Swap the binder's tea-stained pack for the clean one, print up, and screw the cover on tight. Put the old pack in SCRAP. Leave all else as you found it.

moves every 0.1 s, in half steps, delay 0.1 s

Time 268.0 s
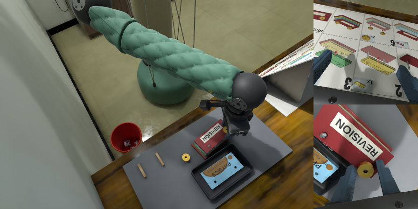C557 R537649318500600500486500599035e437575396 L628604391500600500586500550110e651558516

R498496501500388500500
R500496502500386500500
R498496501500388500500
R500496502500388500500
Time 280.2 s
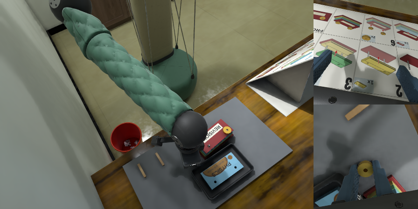C557 R503657300500600499479501598024e422572394 L628604391500600500586500550110e651558516

R510432509502440500500
R518434511500426500500
R525444514500418500500
R531462518500416500500
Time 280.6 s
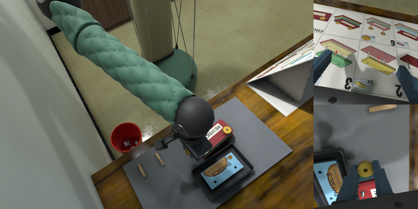C557 R507644302500600500431500573024e417565390 L627604391500600500586500550110e651558516

R535476519500418500500
R540486522500418500500
R540494522500420500500
R536496519500426500500
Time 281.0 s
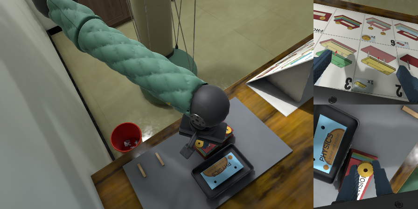C557 R515641306500600500402500520024e419561387 L628604391500600500586500550110e651558516

R533498518500434500500
R525498514500448500500
R516498510500462498500
R506498508500480498500
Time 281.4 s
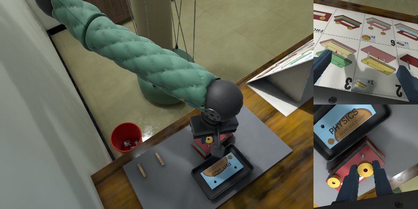C557 R521641308500600500402500480024e422560385 L628604391500600500586500550110e651558516

R501498504
hold
hold
R501502496
R502510490500500502500
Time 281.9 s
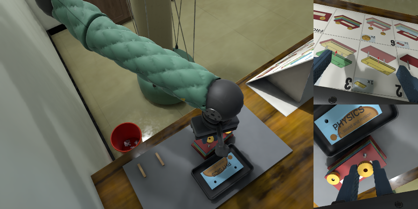C557 R521642309501600500403501477024e422560385 L628604391500600500586500550110e651558516

R502512490
R501510494
R500504498
hold
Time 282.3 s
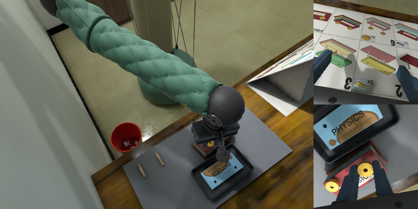C557 R521645306500600500403500477024e425560385 L628604391500600500586500550110e651558516

hold
R499496504
R500500502
R500504502
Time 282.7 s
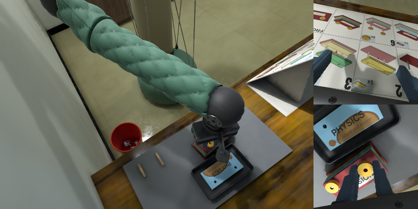C557 R521645306500600500403500477024e425560385 L628604391500600500586500550110e651558516

R500506502
R500508502
R499508504
R499506504
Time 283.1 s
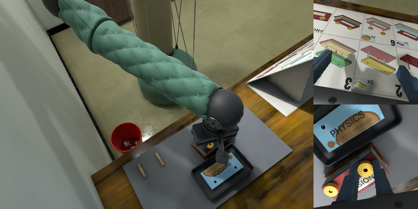C557 R522647306500600500403500477024e426561385 L628604391500600500586500550110e651558516

R500502502
hold
hold
R500498502500546500500e524506502
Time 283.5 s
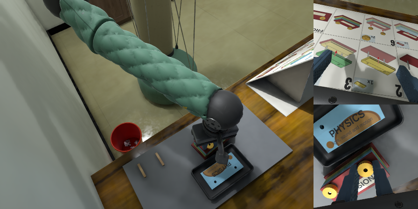C557 R522648306500600500403500477024e426561385 L628604391500600500586500550110e651558516

R500498502500592500500
R501498502500610500500
R501500502498614500500
R501500502498614500500
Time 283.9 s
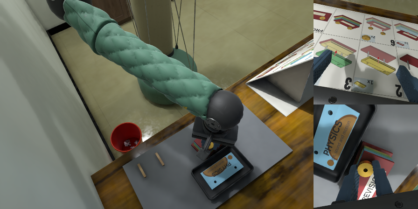C557 R522648306500600500413500549024e427565388 L628604391500600500586500550110e651558516

R501500502500614498500
R501500502500616498500
R500500502500614498500
R500500502500614500500
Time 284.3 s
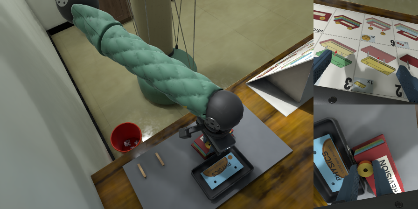C557 R522648306500600500467500594024e429570392 L628604391500600500586500550110e651558516

R500500502500614500500
R500500502500612500500
R500500502500612498500
R500500502500614498500e543518517
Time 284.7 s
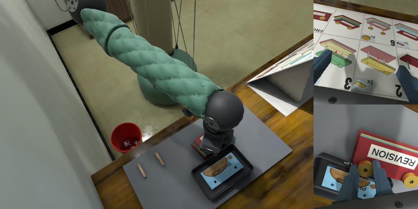C557 R522648306500600500548500588024e433576397 L628604391500600500586500550110e651558516

R500500502500614498500
R500500502500612500500
R499500504500612500500
R499500504500612498500
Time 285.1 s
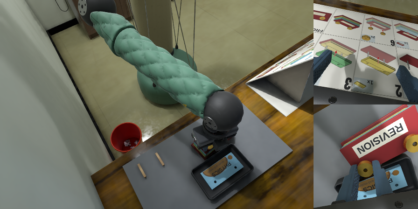C557 R521648305500600500597500523024e438581402 L628604391500600500586500550110e651558516

R499500504500612498500
R499500504500612498500
R499500504500612500500
R501500504500612500500e555510518
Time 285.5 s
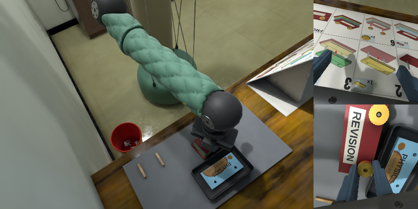C557 R521648306500600500576500435023e448588410 L628604391500600500586500550110e651558516

R501500504500612498500
R501498504500614498504
R501498504500604500512
R501498504500568500500
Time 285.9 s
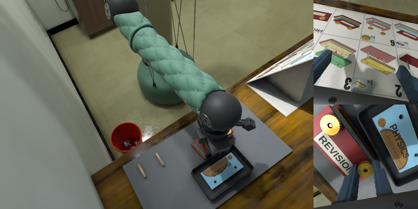C557 R521648306500600500506500400035e457592416 L628604391500600500586500550110e651558515

R499498504500518500500
R500496502500458500500
R500496500500412500500e475474461
R500496500498390500500
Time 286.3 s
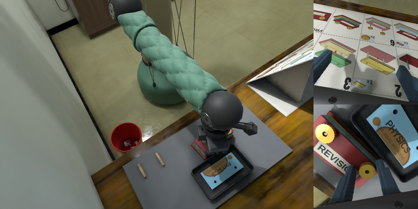C557 R522648306500600500518500402035e457592417 L628604391500600500586500550110e651558516

R496496499500388500500
R498496501500388498500
R498496500500388498500
R498496501500390500500e480464456
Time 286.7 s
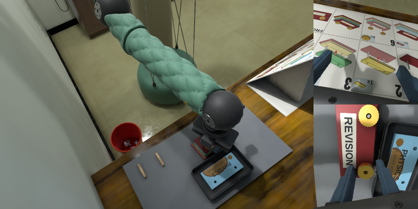C557 R522649306500600499589500455035e445587409 L628604391500600500586500550110e651558516

R498494501500388500500
R498496501500388500500
R500496502500386500500
R500496502500386500500
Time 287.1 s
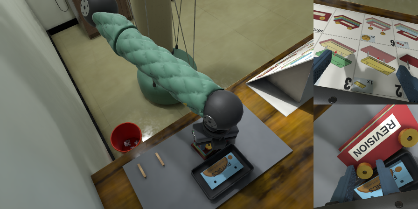C557 R522648306500600499597500526035e439583404 L628604391500600500586500550110e651558516

R498496501502388500500
R498494500502388500500
R500496502500388498500
R498496501500388498500
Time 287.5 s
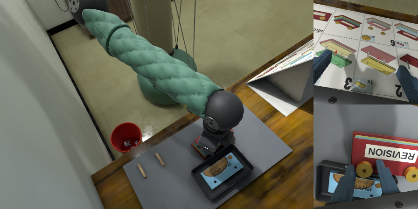C557 R522648306500600500537500593035e433575396 L628604391500600500586500550110e651558516

R500496502500386500500
R500496502500390500500
R500494502500388500500
R498496501500388500500
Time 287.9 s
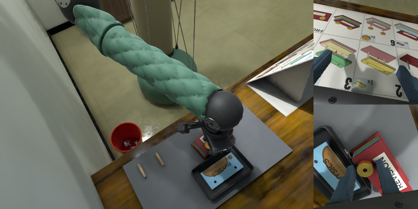C557 R522648306500600500455500589035e429570392 L628604391500600500586500550110e651558516

R500496502500388500500
R501496504500388500500
R500494502500386500500
R498494501500388500500
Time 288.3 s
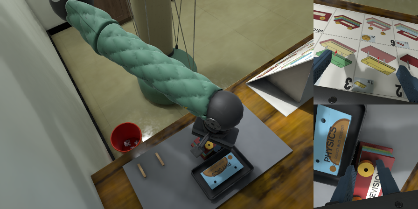C557 R522648306500600500407500537035e428565388 L628604391500600500586500550110e651558516

R500496502500396498481e515474479
R500496502500436498500
R498496501500476500500
hold
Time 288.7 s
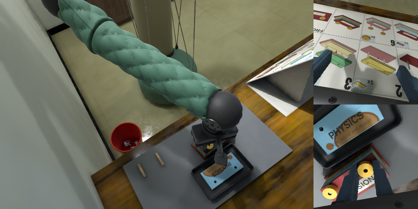C557 R521648306500600500403500478024e426560385 L628604391500600500586500550110e651558516

R501496504500508500500
R501498502500548500500
R501498502500588500504
R501500502500608500500
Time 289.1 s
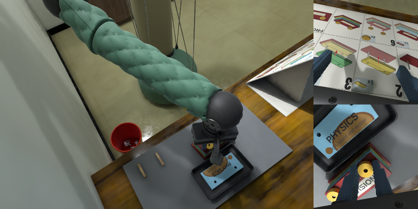C557 R521648306500600500400500509023e426562386 L627604391500600500586500550110e651558516

R499500504500614500500
R499500504500616500500
R499502504500614500500
R499502504500616498500
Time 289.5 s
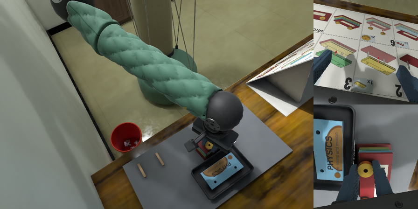C557 R522648306500600500432500574023e428566389 L628604391500600500586500550110e651558516

R501502504500612498500
R499502504500612500500
R499502504500614500500
R499502504500614500500
